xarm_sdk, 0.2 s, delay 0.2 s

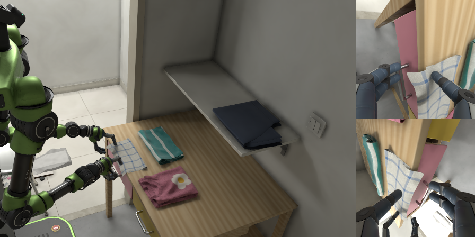R 452 -41 772, 66 32 -69, -62 -30 -73, 49, tips 0 -34 146, 12 33 147, -12 33 147. L 483 167 744, 56 -11 -82, 81 -16 57, 56, tips 0 38 146, 12 -35 146, -12 -36 146. Base. Camera -46 -1356 2104, 43 69 -58, 88 -46 10
right.set_servo_cartesian([451.8, -41.3, 772.0, -133.4, 0.1, -64.4])
right.set_gripper_position(332)
right.move_thumb(0.0, -33.7, 145.6)
right.move_index(11.5, 32.9, 146.5)
right.move_middle(-11.5, 32.6, 146.7)
left.set_servo_cartesian([482.6, 167.2, 743.6, 145.1, 0.0, 79.0])
left.set_gripper_position(378)
left.move_thumb(0.0, 37.8, 145.6)
left.move_index(11.5, -35.2, 146.3)
left.move_middle(-11.5, -35.6, 146.4)
base.move(0.0, 0.0, 0.0)

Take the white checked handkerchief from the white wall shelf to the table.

right.set_servo_cartesian([456.6, -40.6, 762.9, -132.2, 0.3, -64.9])
right.set_gripper_position(358)
right.move_thumb(0.0, -35.2, 145.6)
right.move_index(11.5, 34.4, 146.5)
right.move_middle(-11.5, 34.0, 146.7)
left.set_servo_cartesian([482.2, 165.9, 746.5, 143.1, -0.3, 79.5])
left.set_gripper_position(374)
left.move_thumb(0.0, 36.2, 145.6)
left.move_index(11.5, -36.7, 146.3)
left.move_middle(-11.5, -36.2, 146.4)
